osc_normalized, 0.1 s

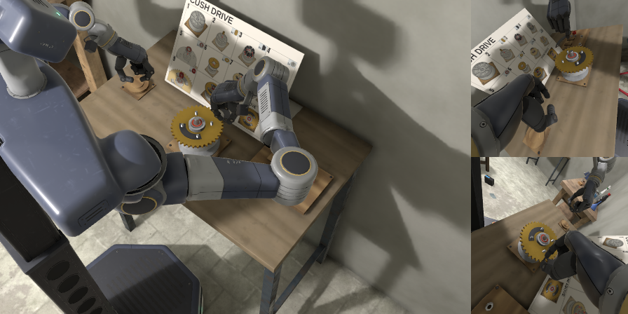R 453 -50 155, -1 1 -100, -37 93 1, 4, tips 20 33 124, 19 59 125, 7 45 63, -10 43 56, -22 42 51. L 362 224 151, -16 -21 -96, -79 62 -1, 6, tips 18 -31 106, 18 -62 108, 6 -43 74, -10 -40 66, -21 -39 60. Base. Camera -115 -685 1226, 39 40 -83, 72 -69 0

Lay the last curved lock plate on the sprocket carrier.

[-0.017, 0.044, 0.028, -0.003, 0.002, 0.116, 1.00, 0.000, 0.000, 0.000, 0.000, 0.000, 0.000, 0.000, 0.000, 0.000, 0.000, 0.000, 0.000, 0.000, 0.000, 0.000, 0.000, 0.000, 0.000, 0.000, 0.000, 0.000, 0.87, 0.000, 0.000, 0.000, 0.000, 0.000, 0.000, 0.000, 0.000, 0.000, 0.000, 0.000, 0.000, 0.000, 0.000, 0.000, 0.000, 0.000, 0.000]
